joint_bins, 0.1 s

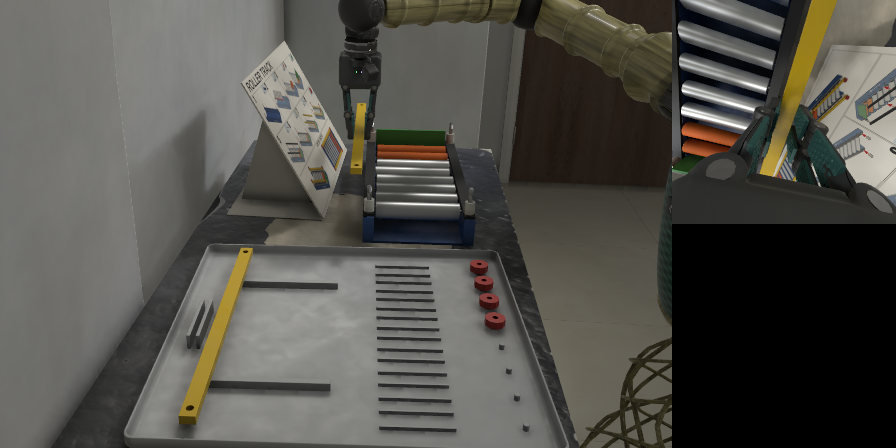R joints 120 70 68 111 -78 -92 -47, 655 -422 911, -1 1 -100, 100 -7 -1, 20. Torso joints 478. Base. Camera 720 989 1335, -1 -91 -41, -100 1 1

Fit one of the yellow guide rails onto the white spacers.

128 129 127 129 127 129 128 1 128 128 128 128
